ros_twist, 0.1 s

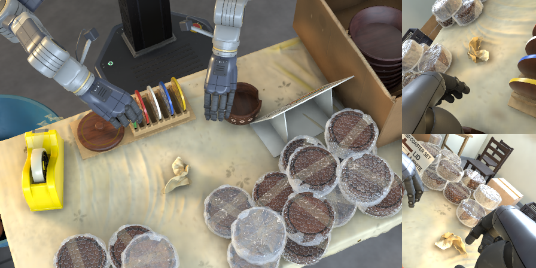R 591 -318 179, 9 24 -97, 84 50 20, 19, tips 15 23 125, 15 71 126, 6 43 75, -10 41 66, -21 39 59. L 586 -90 81, 0 0 -100, -77 63 0, 94, tips 15 9 124, 21 -100 125, 4 -100 125, -12 -101 121, -27 -100 105. Camera 1364 -508 1408, -46 22 -86, 46 89 -2

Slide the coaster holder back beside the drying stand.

right_twist: {linear: {x: -0.040, y: -0.033, z: 0.003}, angular: {x: 0.24, y: 0.24, z: -0.37}}
right_gripper: {position: 0.019}
right_thumb: {thumb_x: 0.000, thumb_y: 0.000, thumb_z: 0.000}
right_index: {index_x: 0.000, index_y: 0.000, index_z: 0.000}
right_middle: {middle_x: 0.000, middle_y: 0.000, middle_z: 0.000}
right_ring: {ring_x: 0.000, ring_y: 0.000, ring_z: 0.000}
right_little: {little_x: 0.000, little_y: 0.000, little_z: 0.000}
left_twist: {linear: {x: 0.010, y: 0.054, z: 0.013}, angular: {x: 0.00, y: -0.01, z: 1.09}}
left_gripper: {position: 0.093}
left_thumb: {thumb_x: 0.000, thumb_y: 0.000, thumb_z: 0.000}
left_index: {index_x: 0.000, index_y: 0.000, index_z: 0.000}
left_middle: {middle_x: 0.000, middle_y: 0.000, middle_z: 0.000}
left_ring: {ring_x: 0.000, ring_y: 0.000, ring_z: 0.000}
left_little: {little_x: 0.000, little_y: 0.000, little_z: 0.000}
